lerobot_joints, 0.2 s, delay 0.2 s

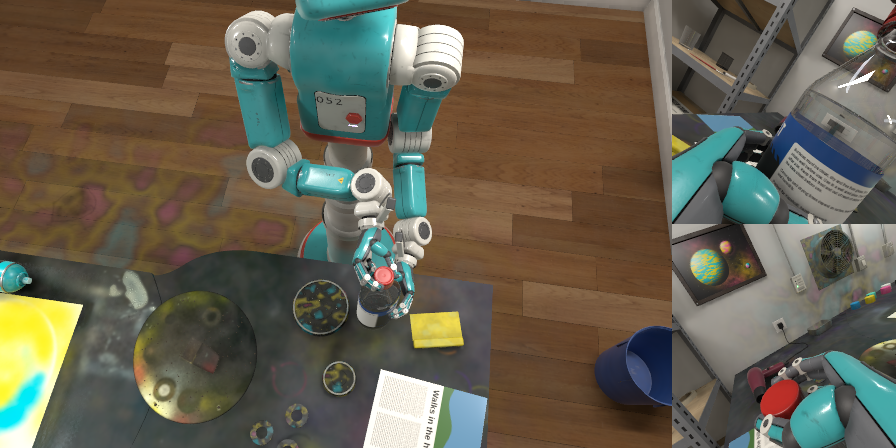R joints 37 -3 -69 96 -43 -74 151, 374 120 243, 70 69 -17, 70 -71 2, 21, tips 7 12 81, 14 43 82, 4 43 84, -7 31 40, -14 28 34. L joints -5 -7 12 83 128 -25 -48, 372 124 100, 72 -69 0, -69 -72 -6, 57, tips 10 9 80, 14 -58 83, 3 -58 83, -8 -57 81, -18 -55 72. Torso joints 478. Camera 622 103 1022, -39 -9 -91, -16 99 -3
{"right_j1.pos": 37.0, "right_j2.pos": -3.1, "right_j3.pos": -69.4, "right_j4.pos": 96.4, "right_j5.pos": -43.4, "right_j6.pos": -74.4, "right_j7.pos": 151.1, "right_grip.pos": 34, "right_thumb_x.pos": 7.4, "right_thumb_y.pos": 11.9, "right_thumb_z.pos": 81.4, "right_index_x.pos": 13.9, "right_index_y.pos": 43.2, "right_index_z.pos": 82.3, "right_middle_x.pos": 3.7, "right_middle_y.pos": 43.3, "right_middle_z.pos": 83.7, "right_ring_x.pos": -7.1, "right_ring_y.pos": 31.1, "right_ring_z.pos": 40.1, "right_little_x.pos": -14.4, "right_little_y.pos": 28.0, "right_little_z.pos": 33.7, "left_j1.pos": -4.8, "left_j2.pos": -6.7, "left_j3.pos": 11.7, "left_j4.pos": 82.8, "left_j5.pos": 128.1, "left_j6.pos": -25.0, "left_j7.pos": -48.0, "left_grip.pos": 90, "left_thumb_x.pos": 10.5, "left_thumb_y.pos": 9.4, "left_thumb_z.pos": 80.4, "left_index_x.pos": 13.8, "left_index_y.pos": -57.6, "left_index_z.pos": 83.2, "left_middle_x.pos": 3.0, "left_middle_y.pos": -57.7, "left_middle_z.pos": 83.5, "left_ring_x.pos": -8.0, "left_ring_y.pos": -57.4, "left_ring_z.pos": 81.0, "left_little_x.pos": -18.4, "left_little_y.pos": -54.8, "left_little_z.pos": 72.1, "t1.pos": 477.9}

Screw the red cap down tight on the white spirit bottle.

{"right_j1.pos": 37.1, "right_j2.pos": -4.3, "right_j3.pos": -69.6, "right_j4.pos": 95.7, "right_j5.pos": -44.3, "right_j6.pos": -75.9, "right_j7.pos": 151.7, "right_grip.pos": 12, "right_thumb_x.pos": 10.2, "right_thumb_y.pos": 28.4, "right_thumb_z.pos": 75.9, "right_index_x.pos": 13.9, "right_index_y.pos": 37.2, "right_index_z.pos": 79.8, "right_middle_x.pos": 3.7, "right_middle_y.pos": 37.4, "right_middle_z.pos": 80.2, "right_ring_x.pos": -7.1, "right_ring_y.pos": 30.6, "right_ring_z.pos": 40.6, "right_little_x.pos": -14.1, "right_little_y.pos": 27.6, "right_little_z.pos": 34.1, "left_j1.pos": -4.8, "left_j2.pos": -8.0, "left_j3.pos": 12.5, "left_j4.pos": 82.9, "left_j5.pos": 128.2, "left_j6.pos": -24.7, "left_j7.pos": -49.2, "left_grip.pos": 66, "left_thumb_x.pos": 10.4, "left_thumb_y.pos": -28.2, "left_thumb_z.pos": 79.7, "left_index_x.pos": 13.4, "left_index_y.pos": -34.4, "left_index_z.pos": 78.9, "left_middle_x.pos": 3.0, "left_middle_y.pos": -43.3, "left_middle_z.pos": 80.5, "left_ring_x.pos": -7.8, "left_ring_y.pos": -50.6, "left_ring_z.pos": 80.3, "left_little_x.pos": -18.4, "left_little_y.pos": -52.8, "left_little_z.pos": 72.4, "t1.pos": 478.2}
